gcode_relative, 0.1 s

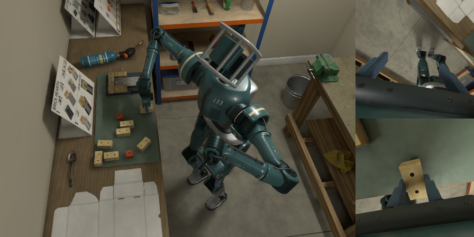R 277 -366 52, 0 -1 -100, -41 -91 1, 38. L 354 297 377, 0 0 -100, 0 -100 0, 110. Base. Camera 777 664 1478, -35 -48 -80, -83 56 2

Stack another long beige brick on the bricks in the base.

T1 G91 G1 X-0.1 Y-4.6 Z22.8 A0.0 B0.0 C0.0 S28.2
